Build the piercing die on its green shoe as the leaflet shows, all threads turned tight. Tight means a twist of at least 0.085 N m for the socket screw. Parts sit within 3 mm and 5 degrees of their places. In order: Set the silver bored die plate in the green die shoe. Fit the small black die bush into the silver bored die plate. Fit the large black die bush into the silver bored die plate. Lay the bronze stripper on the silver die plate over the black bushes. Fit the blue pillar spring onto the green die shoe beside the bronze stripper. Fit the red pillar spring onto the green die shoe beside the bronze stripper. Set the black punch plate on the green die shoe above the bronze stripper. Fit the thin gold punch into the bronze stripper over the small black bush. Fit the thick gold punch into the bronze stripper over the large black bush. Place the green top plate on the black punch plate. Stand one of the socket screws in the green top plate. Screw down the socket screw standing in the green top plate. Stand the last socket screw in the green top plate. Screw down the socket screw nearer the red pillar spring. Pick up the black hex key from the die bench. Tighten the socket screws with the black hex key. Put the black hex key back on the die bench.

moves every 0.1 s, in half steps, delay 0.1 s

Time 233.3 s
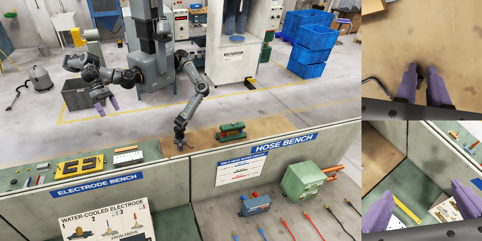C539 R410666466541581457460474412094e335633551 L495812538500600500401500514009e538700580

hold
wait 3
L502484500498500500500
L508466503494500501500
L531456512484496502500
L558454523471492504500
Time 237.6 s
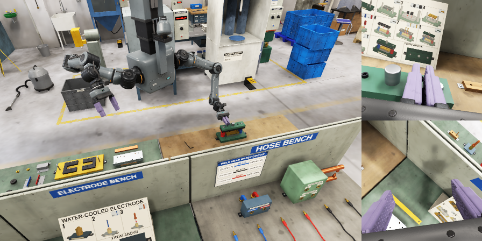C539 R410666467541581457460474412094e335633551 L591777571526511404404500474009e572704673

hold
hold
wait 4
L500502504500500500510
L500502504500500500506
hold
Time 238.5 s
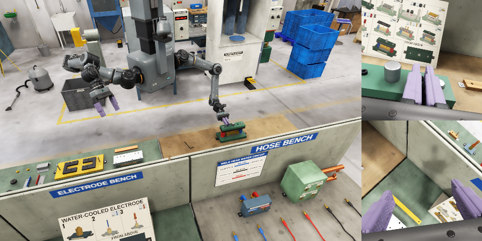C539 R410666466541581457460474412094e335633551 L591777571526511404404500474009e572704673

hold
L500500502
hold
L502496498508500501500
L502494500520500504500
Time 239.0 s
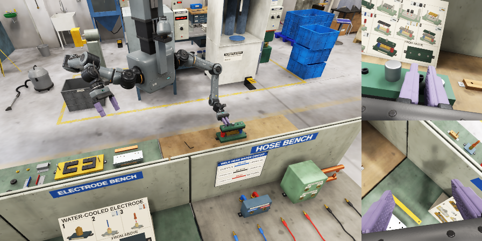C539 R410666466541581457460474412094e335633551 L591778572526512404404500474015e573703673

L502492498535500510500
L500492498551500514500
L498490498560502518500
L498494500564502518500
L498494502564502518500e518438484
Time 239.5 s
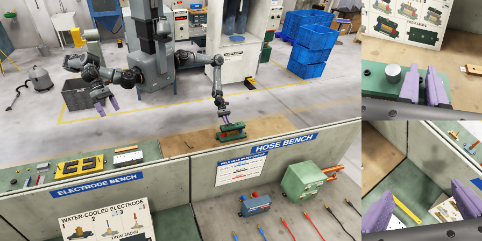C539 R410666467541581457460474412094e335633551 L591775571522553418403500474015e576683681

L498496502566496520500
L502500502568484523500e534456405
L504502502566470522500
L504500502557448525500
L502502502547432526500e512486371
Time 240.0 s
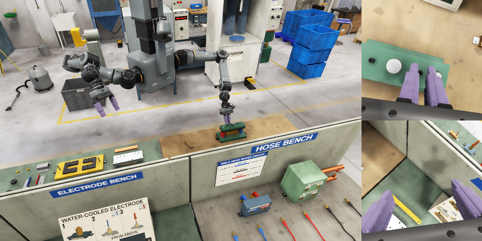C539 R410666466541581457460474412094e335633551 L591775572515593465409499458015e584672658

L498504502539424529500
L496506500531420530500
L496508500519418525500
L496508500510416515500
L498508500503414506500e498508486
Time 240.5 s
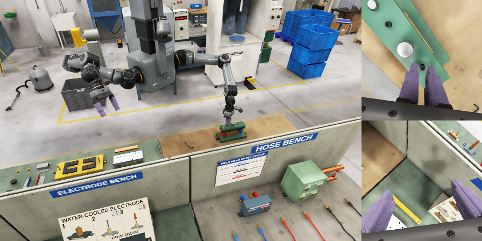C539 R410666466541581457460474412094e335633551 L591776573502600498461499408015e583675639

L500506500502412502500e499504494
L500504500500412500500
L498506500500412500500
L500506500500412500500
L500502498500412500500
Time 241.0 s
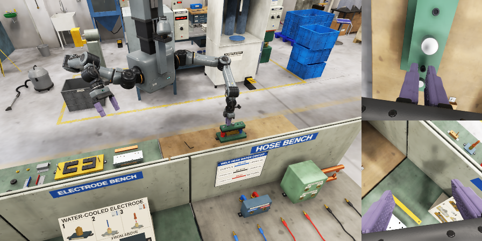C539 R410666467541581457460474412094e335633551 L591777573500600500543500410015e583678639

L500500500500412500500e500508502
Re501494504 L500500502500412500500
L500500500500412500500
L500500500500412500500
L500502500500412500500
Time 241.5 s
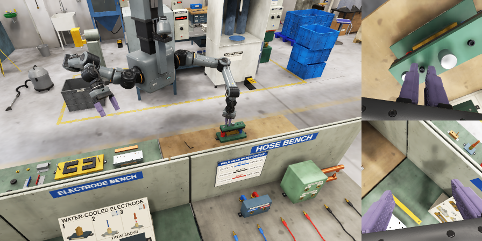C539 R410666466541581457460474412094e335632552 L591778573500600500596500471015e583681640

L500500500500412500500
L500500500500412500500
L500500500500412500500e500498498
L500500500500412500500
L500498498500414500500
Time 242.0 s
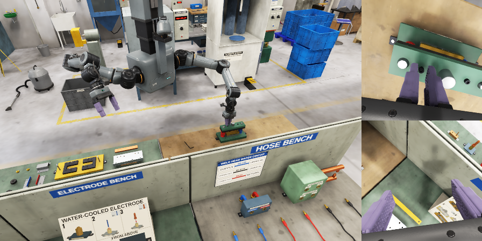C539 R410666466541581457460474412094e335632552 L591778573500600500585500553015e582684640

L500502502500418500500e500506502
L500500500500428500500
L500498500500448500500
L500500500500468500500
L500502500500484500500
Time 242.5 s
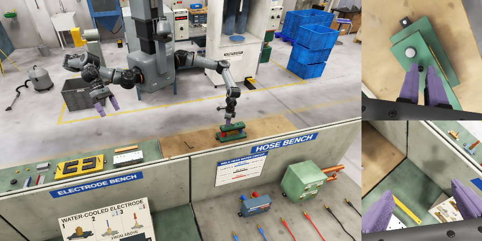C539 R410666466541581457460474412094e335632552 L591777573500600500537500593015e582685641

hold
hold
hold
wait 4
L500504498500488500500
L500510498500476500500
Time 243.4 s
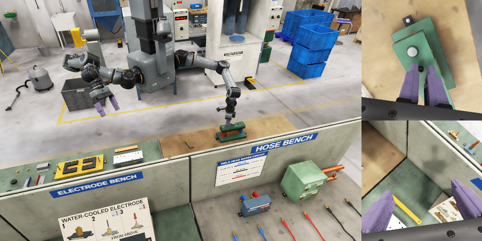C539 R410666466541581457460474412094e335632552 L591778573500600500532500595015e582686641

L500514498500474500500
L500512500500476500500
L500508500500484500500
hold
hold
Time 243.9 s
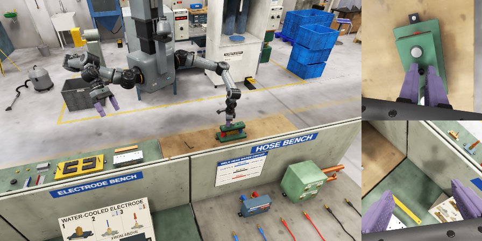C539 R410666467541581457460474412094e335632552 L591781573500600500513500599015e581688640

L500500500500500500485
hold
hold
hold
hold
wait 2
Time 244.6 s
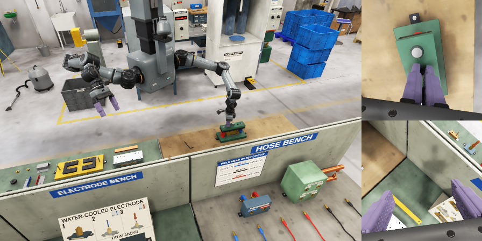C539 R410666466541581457460474412094e335632552 L591781572500600500512500599009e581688640

hold
L500500500500546500500
L500500500500592500500
L500500500500608500500e504478497
L500500500500608500500
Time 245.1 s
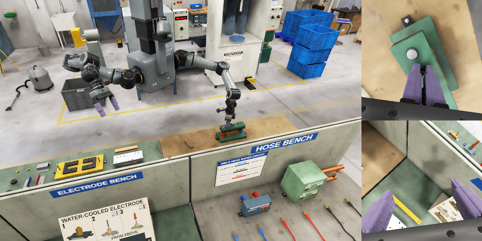C539 R410666466541581457460474412094e335632552 L591781572500600500554500584009e582686640

L500500500500608500500
L500500500500610500500
L500500500500610500500
L500500500500608500500e503476492
L500500500500608500500
